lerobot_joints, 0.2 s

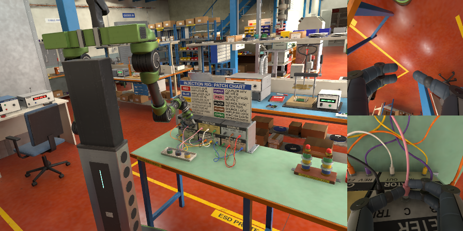R joints -2 16 78 -35 -92 -77, 599 -257 121, 19 7 -98, 15 98 10, 4, tips 0 -9 126, 12 13 131, -12 12 131. L joints 2 -18 116 -43 -99 -68, 371 319 136, 25 11 -96, -42 91 0, 27, tips 0 23 129, 12 -21 131, -12 -21 131. Torso joints 816. Base. Camera -1069 -805 838, 88 35 -33, 34 -94 -9
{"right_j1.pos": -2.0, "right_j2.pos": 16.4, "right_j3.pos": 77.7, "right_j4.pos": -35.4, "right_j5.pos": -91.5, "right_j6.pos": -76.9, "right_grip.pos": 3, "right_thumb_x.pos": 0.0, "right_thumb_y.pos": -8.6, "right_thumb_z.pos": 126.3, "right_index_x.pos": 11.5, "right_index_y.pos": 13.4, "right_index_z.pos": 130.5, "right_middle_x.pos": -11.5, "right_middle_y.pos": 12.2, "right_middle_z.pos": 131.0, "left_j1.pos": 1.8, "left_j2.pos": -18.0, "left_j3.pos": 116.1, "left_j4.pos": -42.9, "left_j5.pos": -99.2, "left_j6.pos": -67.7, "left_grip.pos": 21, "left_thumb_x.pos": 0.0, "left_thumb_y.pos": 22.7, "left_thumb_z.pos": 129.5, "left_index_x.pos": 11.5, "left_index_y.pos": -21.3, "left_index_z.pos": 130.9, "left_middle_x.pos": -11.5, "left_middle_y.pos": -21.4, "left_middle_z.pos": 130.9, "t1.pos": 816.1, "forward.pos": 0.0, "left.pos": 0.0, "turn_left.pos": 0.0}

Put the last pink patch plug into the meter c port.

{"right_j1.pos": -1.8, "right_j2.pos": 17.4, "right_j3.pos": 76.3, "right_j4.pos": -35.3, "right_j5.pos": -91.0, "right_j6.pos": -76.8, "right_grip.pos": 0, "right_thumb_x.pos": 0.0, "right_thumb_y.pos": 9.4, "right_thumb_z.pos": 112.2, "right_index_x.pos": 11.5, "right_index_y.pos": -3.6, "right_index_z.pos": 119.5, "right_middle_x.pos": -11.5, "right_middle_y.pos": -6.8, "right_middle_z.pos": 119.0, "left_j1.pos": 1.8, "left_j2.pos": -17.8, "left_j3.pos": 115.9, "left_j4.pos": -42.9, "left_j5.pos": -99.3, "left_j6.pos": -67.8, "left_grip.pos": 21, "left_thumb_x.pos": 0.0, "left_thumb_y.pos": 22.7, "left_thumb_z.pos": 129.5, "left_index_x.pos": 11.5, "left_index_y.pos": -21.2, "left_index_z.pos": 131.0, "left_middle_x.pos": -11.5, "left_middle_y.pos": -21.3, "left_middle_z.pos": 130.9, "t1.pos": 816.0, "forward.pos": 0.2, "left.pos": 0.0, "turn_left.pos": 0.0}
